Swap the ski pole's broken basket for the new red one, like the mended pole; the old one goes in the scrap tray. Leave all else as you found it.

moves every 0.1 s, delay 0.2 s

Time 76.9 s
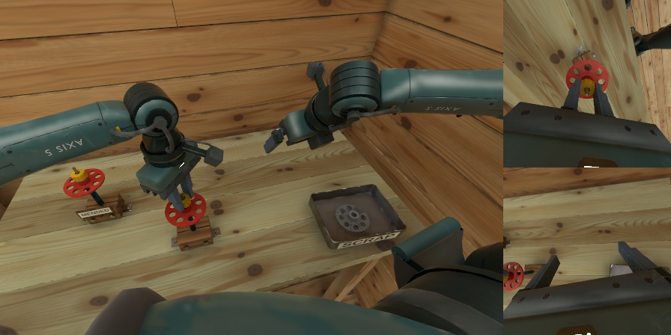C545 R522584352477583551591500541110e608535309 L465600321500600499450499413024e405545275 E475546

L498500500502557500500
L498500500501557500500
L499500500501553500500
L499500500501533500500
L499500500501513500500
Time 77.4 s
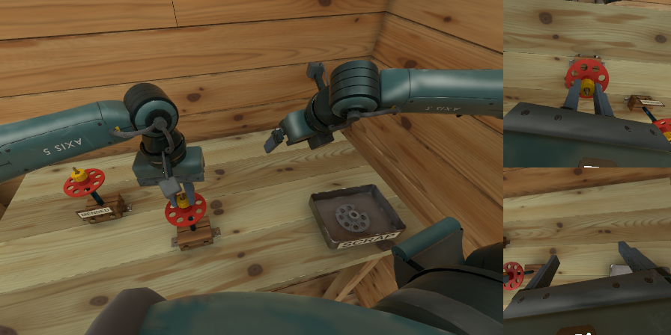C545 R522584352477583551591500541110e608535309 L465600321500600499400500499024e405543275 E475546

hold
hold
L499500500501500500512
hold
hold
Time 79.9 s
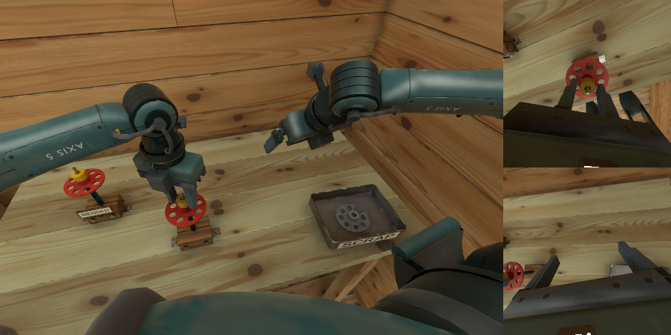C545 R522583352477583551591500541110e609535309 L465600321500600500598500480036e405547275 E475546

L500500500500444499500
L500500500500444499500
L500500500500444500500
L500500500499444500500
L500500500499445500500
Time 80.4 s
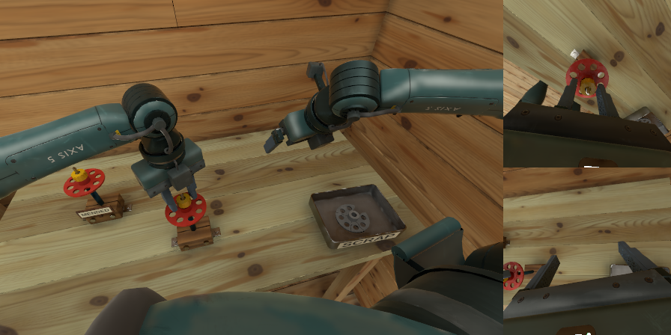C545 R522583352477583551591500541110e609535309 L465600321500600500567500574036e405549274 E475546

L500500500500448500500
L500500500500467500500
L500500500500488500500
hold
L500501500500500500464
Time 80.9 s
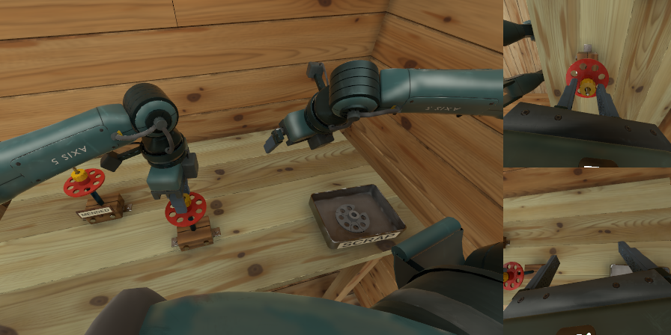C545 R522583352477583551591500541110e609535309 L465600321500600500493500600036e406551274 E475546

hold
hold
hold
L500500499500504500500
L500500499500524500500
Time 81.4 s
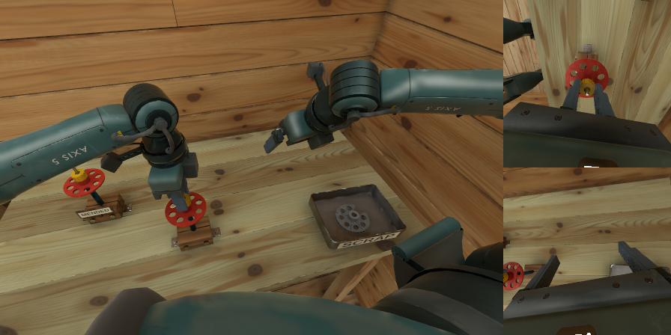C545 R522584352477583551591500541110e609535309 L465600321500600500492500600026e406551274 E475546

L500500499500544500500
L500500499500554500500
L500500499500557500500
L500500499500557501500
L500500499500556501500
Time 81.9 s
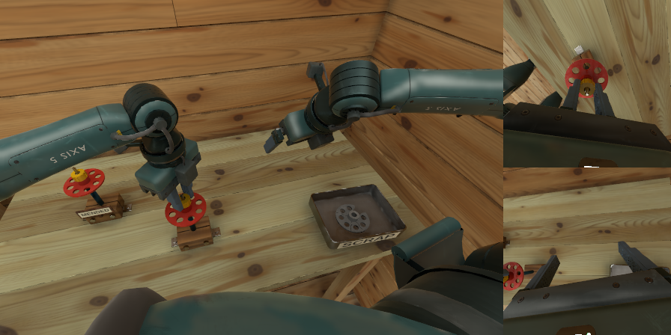C545 R522584352477583551591500541110e609535309 L465600321500600500553500585026e406550274 E475546

L500500499500557500500
L499500498500557500500
L499500498500557500500
L499500498500557500500
L499500498501557501500
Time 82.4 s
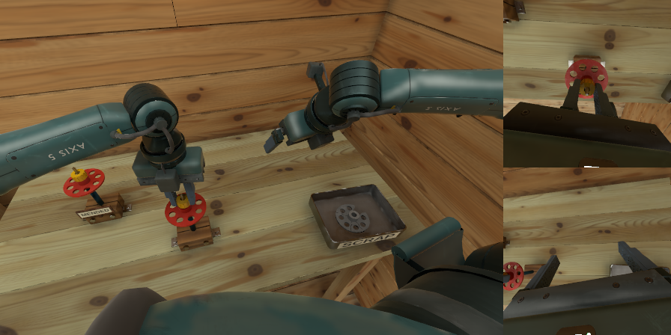C545 R522584352477583551591500541110e608535308 L465600321500600500600500498026e406548275 E475546

L499500499501556501500
L499500499500556501500
L499500499500557501500
L499500499500557501500
L499500499500556501500
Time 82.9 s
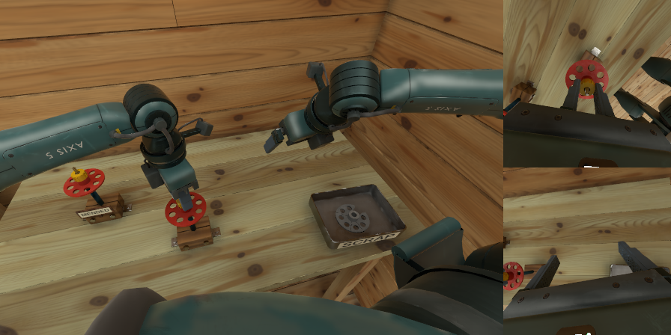C545 R522584352477583551591500541110e609535309 L465600321500600500549500413026e405546275 E475546

L498500499501557501500
L498500499501557501500
L499500499501557501500
L499500499501556501500
L499500499501556501500
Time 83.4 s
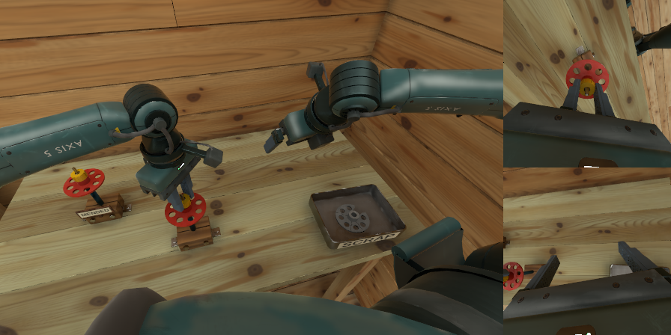C545 R522584352477583551591500541110e608535309 L465600321501600499450500414026e405545275 E475546

L499500500501557501500
L499500500501557500500
L499500500500553500500
L499500500500533500500
L499499500500512500500
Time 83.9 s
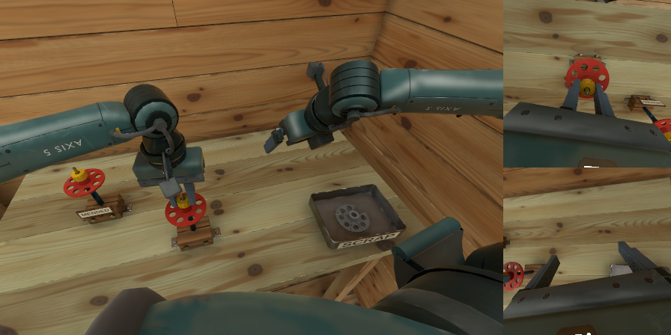C545 R522583352477583551591500541110e609535309 L465600321500600500400500499026e405543275 E475546

hold
hold
L499499500500500500511
hold
hold
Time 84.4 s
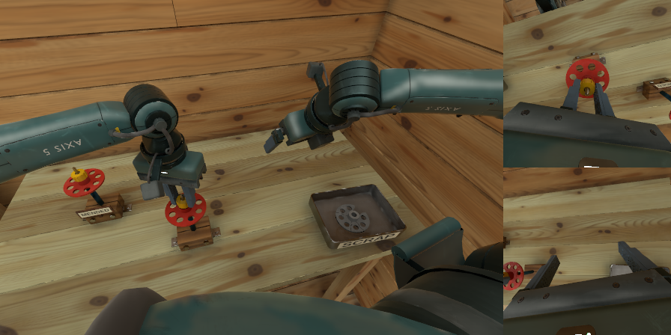C545 R522583352477583551591500541110e609535309 L465600321500600499402500519026e405543275 E475546

hold
L501500500500496500500
L501500500500476500500
L500500500500456500500
L500500500500446500500
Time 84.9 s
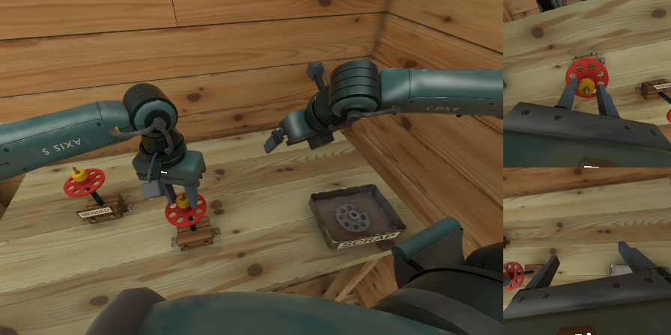C545 R522583352477583551591500541110e609535309 L465600321500600500401500513037e405543275 E475546

L500500499500444500500
L500500499500444499500
L500500500500445499500
L500500501500444500500
L500500500500444500500
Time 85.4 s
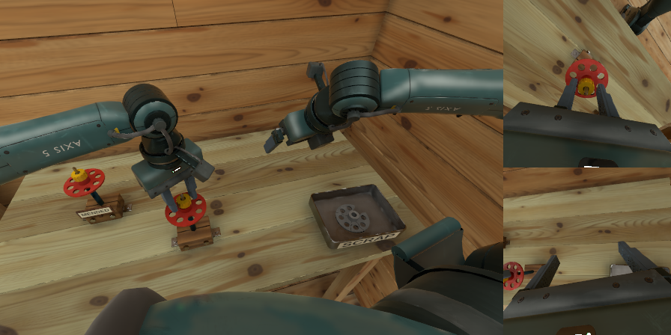C545 R522583352477583551591500541110e609535309 L465600321500600500435500424037e405544275 E475546

L500500500500444500500
L500500500500444499500
L500500500500444499500
L500501500500445500500
L500501500499445500500
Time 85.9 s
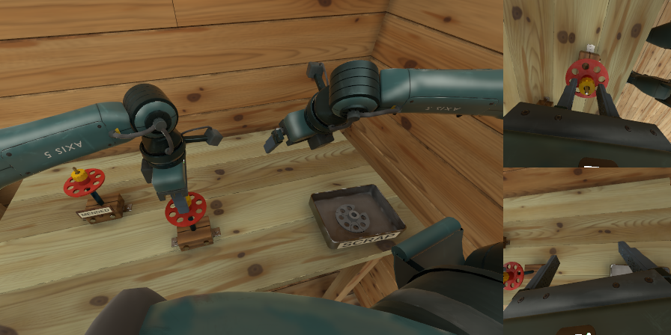C545 R522583352477583551591500541110e609535309 L465600321500600500533500406037e405545275 E475546

L500500500500444499500
L500500500500444499500
L500500500500444500500
L500500500500444500500
L500500500500444500500
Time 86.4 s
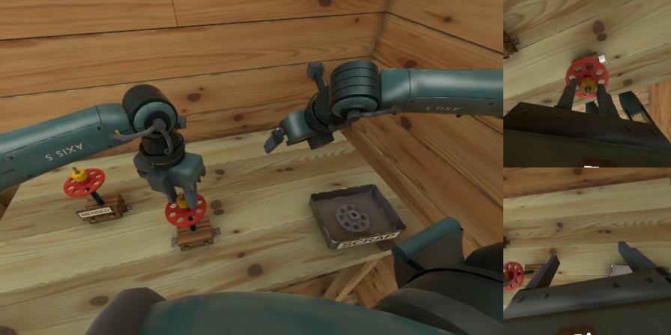C545 R522583352477583551591500541110e609535309 L465600321500600500600500490037e405547275 E475546

L500500500499444500500
L500500500499444499500
L500500500500444499500
L500500500500445500500
L500500500500445500500
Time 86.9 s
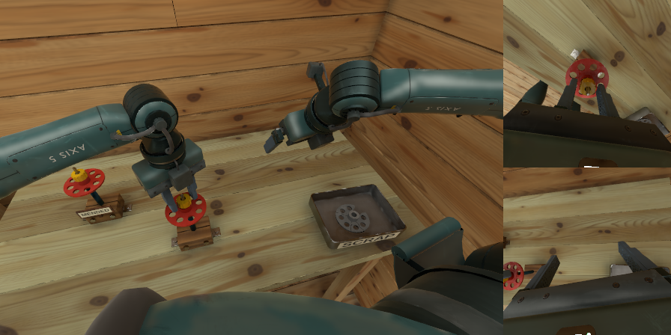C545 R522584352477583551591500541110e609535309 L465600321500600500567500574037e406549275 E475546

L500500500500448500500
L500500500500467500500
L500500500500488500500
hold
L500500500500500500463
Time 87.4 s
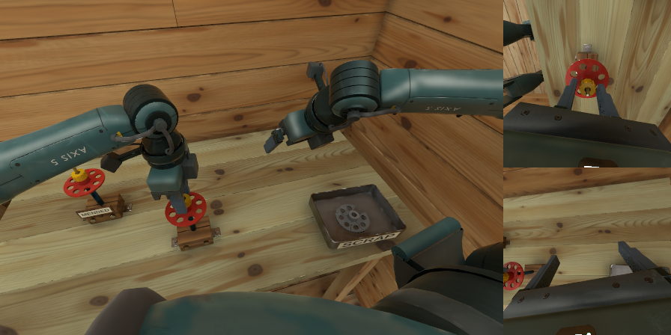C545 R522583352477583551591500541110e609535309 L465600321500600500493500600037e406551274 E475546

hold
hold
hold
hold
hold
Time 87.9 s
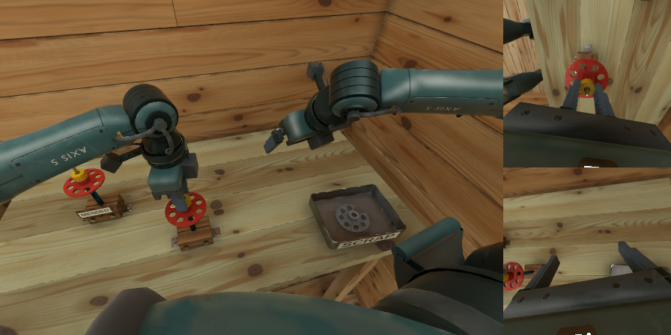C545 R522584352477583551591500541110e609535309 L465600321500600500492500600026e406551274 E475546

L500500499499504500500
L500500499499523500500
L500500499500544500500
L500500499500554500500
L500500499500556501500
L500500499500556501500
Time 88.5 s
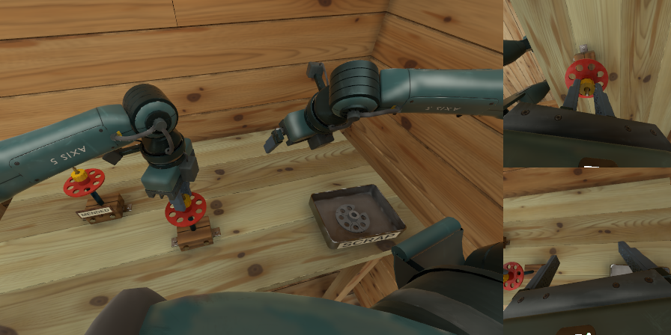C545 R522584352477583551591500541110e609535309 L465600321500600500525500597026e406550274 E475546

L500500498500557501500
L500500498500557501500
L500500498500556501500
L499500498500556501500
L499500498500557501500
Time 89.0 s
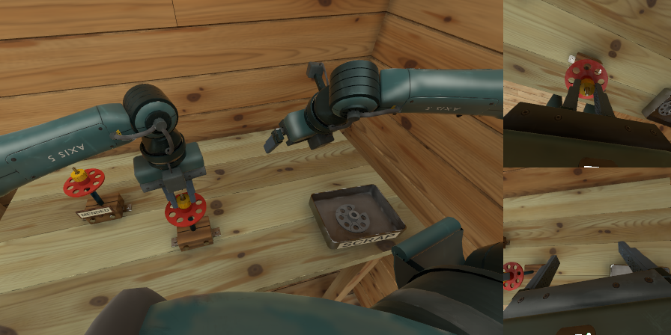C545 R522584352477583551591500541110e609535308 L465600321500600500596500528026e405548274 E475546

L499500498500557501500
L499500498500556501500
L499500498500556501500
L499500498500556502500
L498500498501557502500
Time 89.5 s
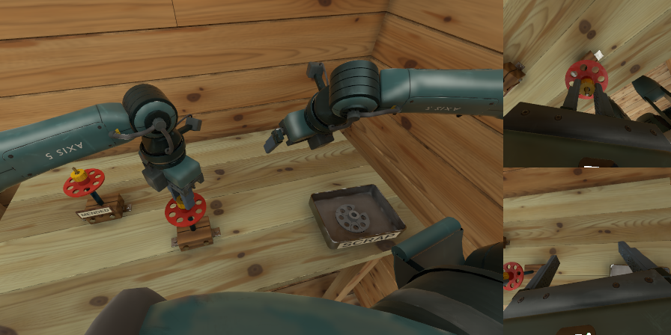C545 R522584352477583551591500541110e609535309 L465600321501600500566499425026e405546275 E475546

L498500499501557501500
L498500499500556501500
L498500499501556501500
L498500499501556501500
L498500499501557501500
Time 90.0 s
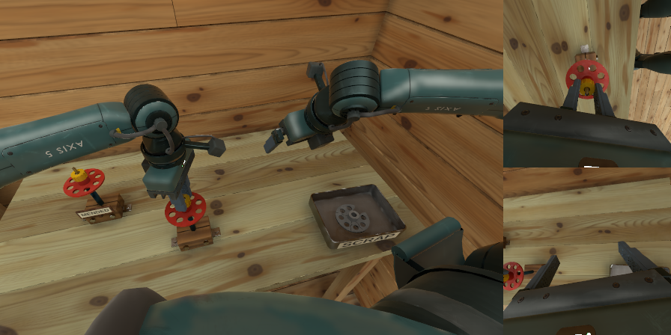C545 R522584352477583551591500541110e608535309 L465600321500600499478499402026e405545275 E475546

L498500500500557500500
L499500500500556500500
L499500500500556501500
L499500500501552501500
L499500500501533501500
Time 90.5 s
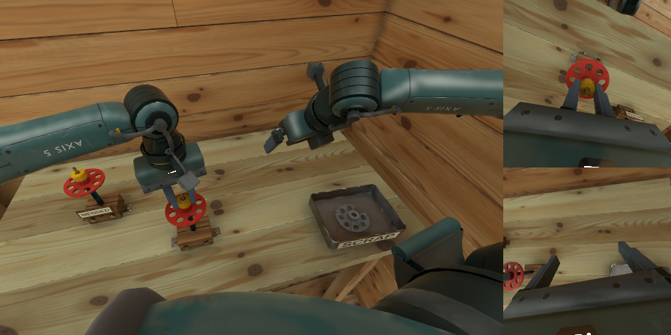C545 R522583352477583551591500541110e609535309 L465600321500600500405500469026e405544275 E475546

hold
L499500500500502500500
hold
hold
L499500500500499501511
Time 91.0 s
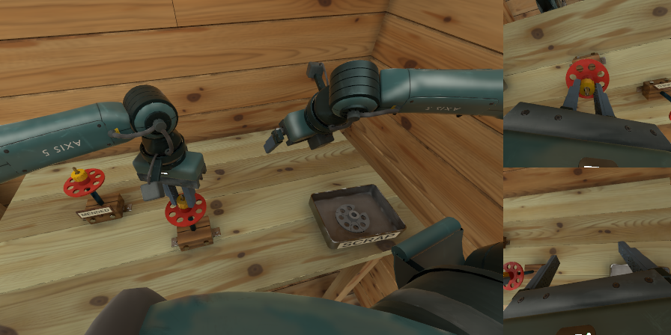C545 R522584352477583551591500541110e609535309 L465601321500600500402500519026e405543275 E475546

hold
L499500500500500500500
hold
L501500500500496500500
L501500500500477500500
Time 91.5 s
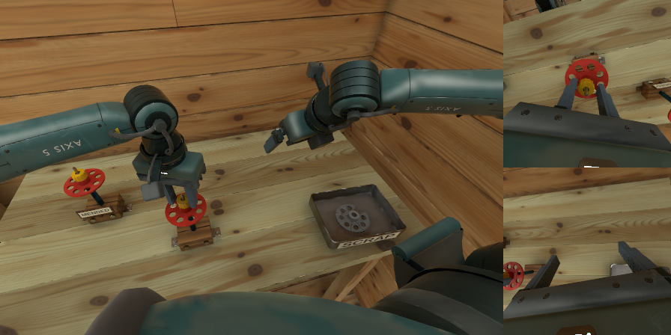C545 R522583352477583551591500541110e609535309 L465601321500600500402500519037e405543275 E475546

L500500500500456500500
L500500500500446500500
L500500500500445499500
L500500500500445499500
L500500500500444500500
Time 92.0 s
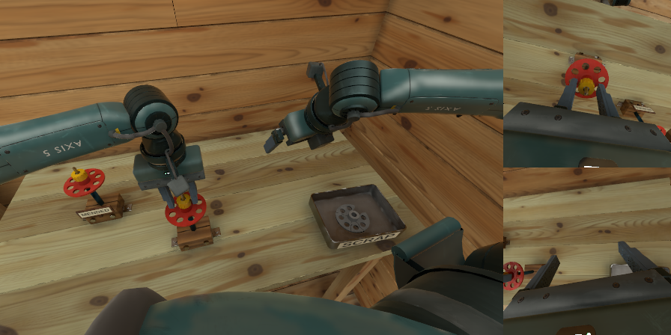C545 R522583352477583551591500541110e609535309 L465600321500600500406500466037e405543275 E475546

L500500500499444500500
L500500500500444499500
L500500500500444499500
L500500500500444500500
L500500500500444500500
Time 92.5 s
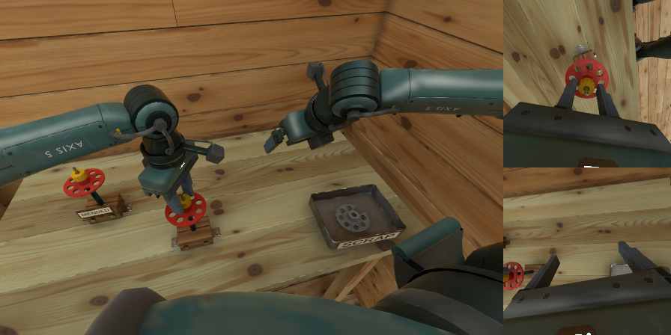C545 R522584352477583551591500541110e609535309 L465600321500600500481500402037e405545275 E475546

L500500500500444500500
L500500500500444499500
L500500500500444499500
L500500500500444500500
L500500500500444500500
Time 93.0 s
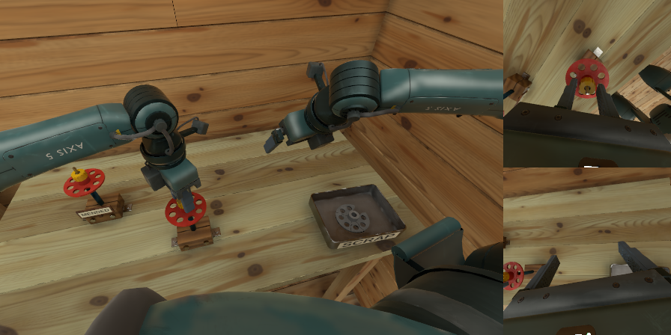C545 R522583352477583551591500541110e609535309 L465600321500600500575500434037e405546275 E475546

L501500500500445499500
L500500500499444499500
L500500500499444500500
L500500500500444500500
L500500500500444500500
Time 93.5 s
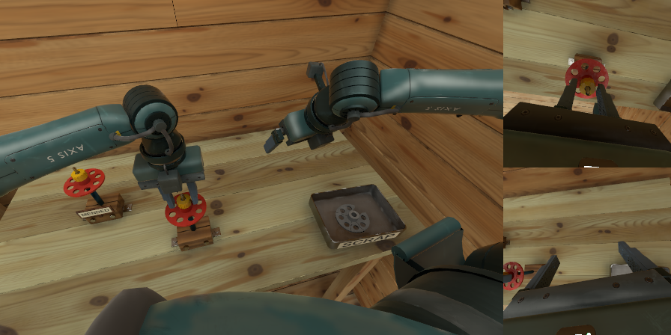C545 R522583352477583551591500541110e609535309 L465600321500600500595500531037e405548275 E475546

L499500500500444500500
L500500500500444500500
L500501499500448499500
L500500500500467499500
hold
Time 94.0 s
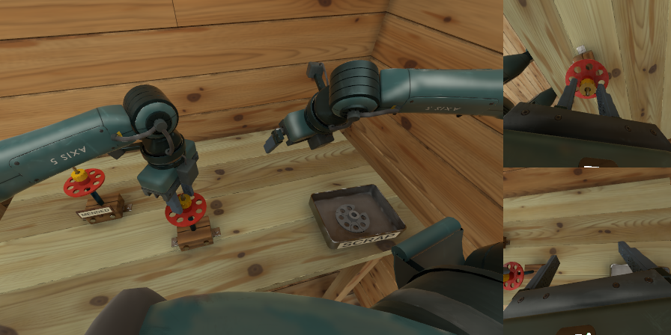C545 R522583352477583551591500541110e609535309 L465600321500600500522500598037e406551274 E475546

L501500500
L501500500500500500464
L500500500
hold
hold
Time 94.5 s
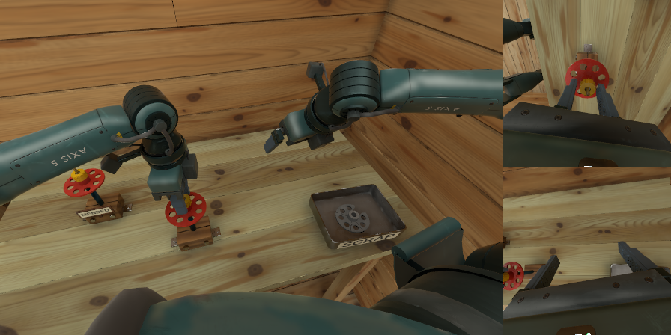C545 R522583352477583551591500541110e609535309 L465600321500600500492500600035e406552274 E475546

hold
hold
L500500499499504500500
L500500499499523501500
L500500499500544501500
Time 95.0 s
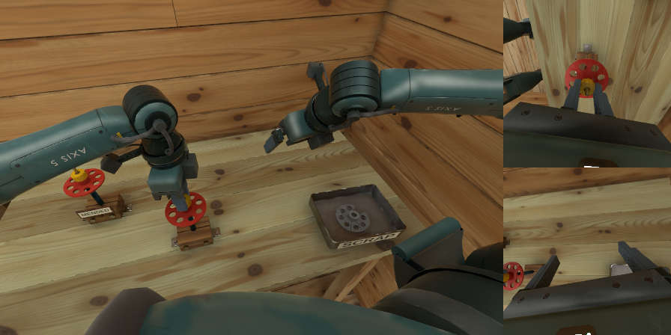C545 R522584352477583551591500541110e609535309 L465600321500600500493500600024e406552274 E475546

L500500499500554501500
L500500499500556501500
L500500499500557501500
L500500498501557501500
L500500498501557501500
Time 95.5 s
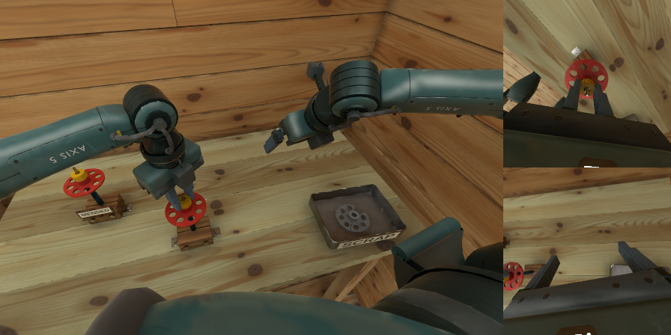C545 R522584352477583551591500541110e609535309 L465600321500600500569500572024e406550274 E475546

L500500498500557501500
L499500498500556501500
L499500498500556501500
L499500498500557501500
L499500498501557501500
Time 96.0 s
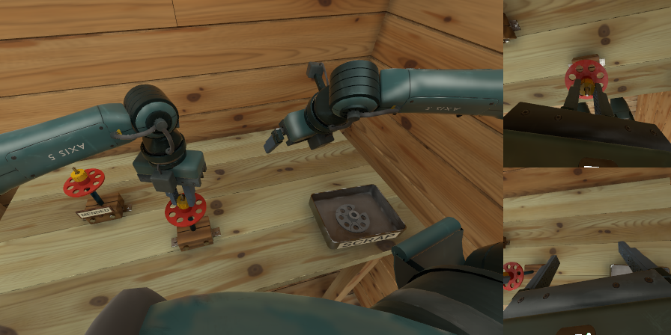C545 R522584352477583551591500541110e609535308 L465601321500600500597500477024e406547275 E475546

L499500498501557501500
L499500498500556501500
L498500499500557501500
L498500499501557501500
L498500499501556501500
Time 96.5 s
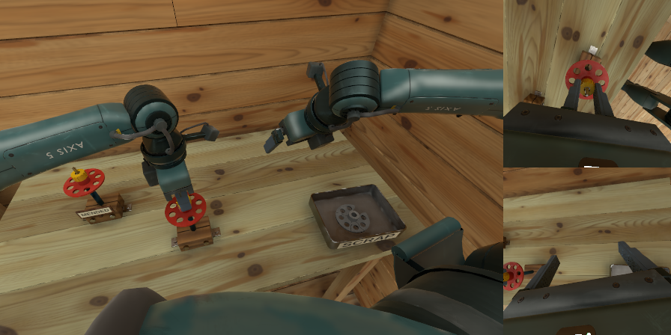C545 R522584352477583551591500541110e609535309 L465601321501600499530499405024e405546275 E475546

L498500499501556501500
L498500499501557501500
L498500499502557501500
L498500500502556501500
L499500500501556501500
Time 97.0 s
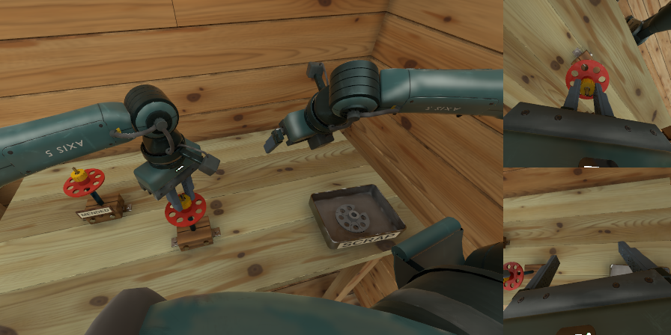C545 R522584352477583551591500541110e608535309 L465601321500600499433499426024e405544275 E475546

L499500500501557500500
L499500500501554500500
L499500499500535501500
L499500499500514501500
L499500500500504500500
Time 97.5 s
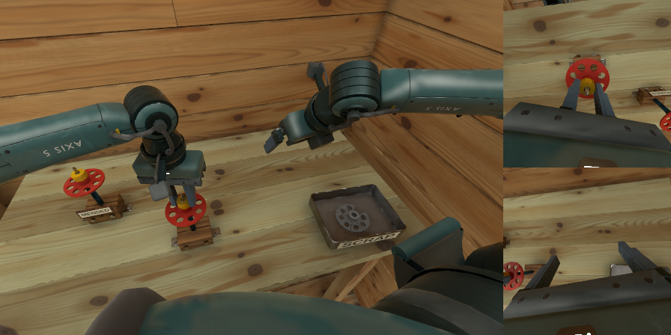C545 R522584352477583551591500541110e609535309 L465601321500600500401500513027e405543275 E475546

hold
hold
L499500500500501500524
hold
L500500499
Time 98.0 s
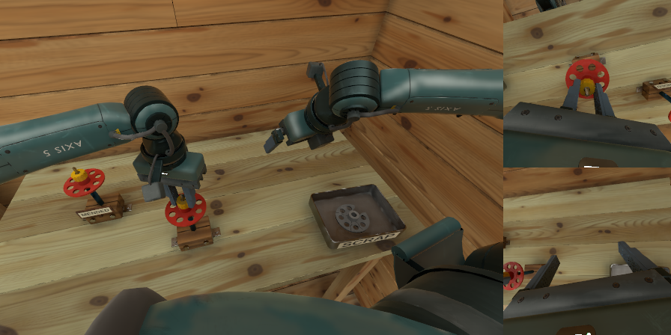C545 R522583352477583551591500541110e608535309 L465601321500600500402500518026e405543275 E475546

hold
hold
hold
L500499500
L500493500
L500486500500500500540
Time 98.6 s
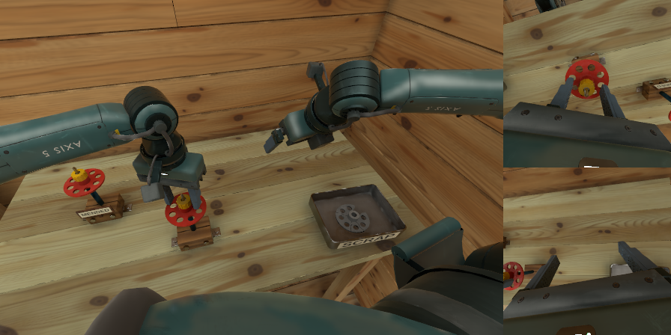C545 R522583352477583551591500541110e609535309 L465601320500600500402500519050e405543275 E475546

L500474500500500500540
L497465500501500500540
L483466496505500501540
L466473492509500503539
L453485490513500504500
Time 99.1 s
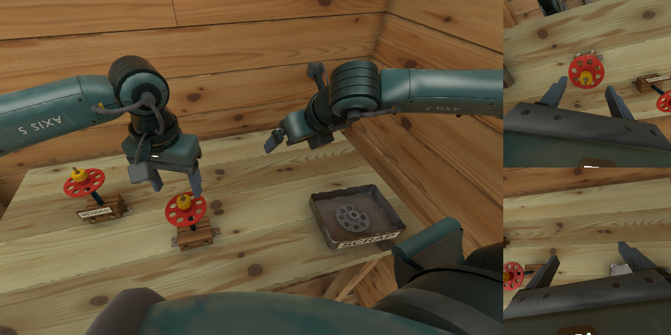C545 R522584352477583551591500541110e608535309 L464588320500600502402499519076e404538275 E475546

L448494490516500505500
L447499489518500505500
L448499489517500505500
L452499489515500505500
L459499491513500504500
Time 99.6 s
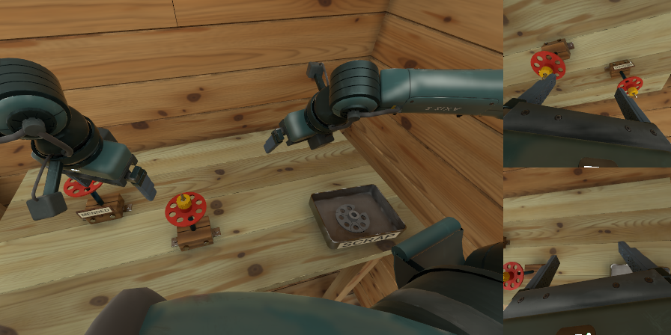C545 R522584352477583551591500541110e609535309 L438583315492595529402487517110e385534256 E475546

L466499492511500503500
L473499494509500503500
L481499496506500502500
L489500498503500501500
L495500499502499501500
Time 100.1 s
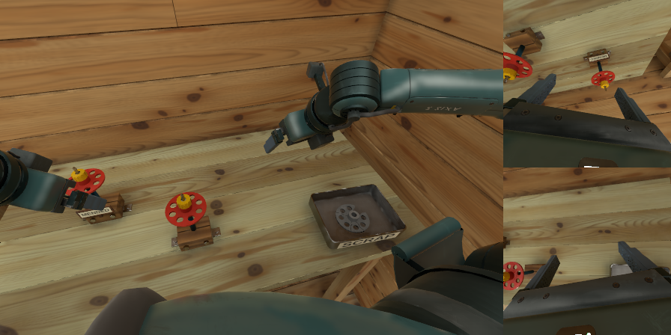C545 R522583352477583551591500541110e609535309 L419582311486586549404477513110e372537233 E475546

hold
L500500500500500500500
hold
hold
hold
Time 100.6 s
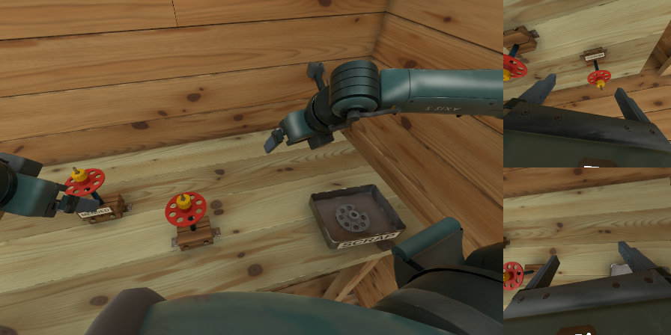C545 R522583352477583551591500541110e609535309 L417582310486585551404476512110e371537229 E475546

hold
hold
hold
hold
hold
